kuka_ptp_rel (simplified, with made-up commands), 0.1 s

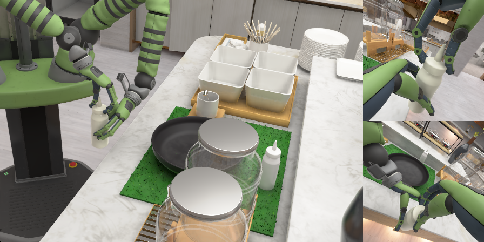R joints -37 43 15 103 -58 25 44, 474 231 219, -2 -4 -100, 65 76 -5, 44, tips 16 10 146, 24 69 144, 6 69 144. L joints 39 28 6 136 -86 -44 63, 468 224 121, 1 -78 -62, -99 7 -10, 60, tips 14 -3 147, 23 -76 145, 6 -79 145. Torso joints 498. Camera 1776 45 1013, -79 30 -54, 31 95 7

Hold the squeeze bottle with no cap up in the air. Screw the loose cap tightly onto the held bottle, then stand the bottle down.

R: PTP_REL {A1 -3.75, A2 1.08, A3 -2.72, A4 -1.33, A5 0.59, A6 5.14, A7 9.38}
R: GRIP(29.0)
L: GRIP(44.9)
